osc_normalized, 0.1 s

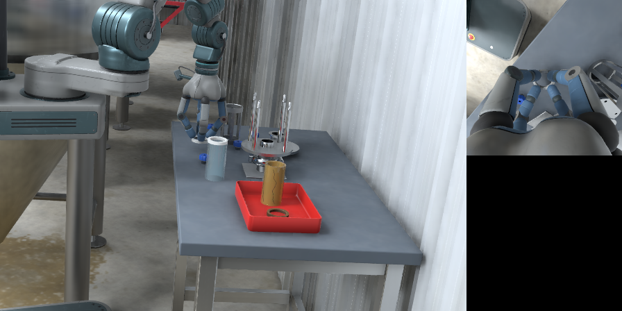R 446 69 52, 0 0 -100, 97 -26 0, 25, tips 0 -22 158, 21 0 158, 0 22 158, -23 0 158. Camera -151 -1603 577, 36 88 -31, 93 -35 10

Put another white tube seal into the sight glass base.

[0.005, -0.005, 0.060, 0.000, 0.000, 0.000, 0.87, 0.000, 0.000, 0.000, 0.000, 0.000, 0.000, 0.000, 0.000, 0.000, 0.000, 0.000, 0.000]
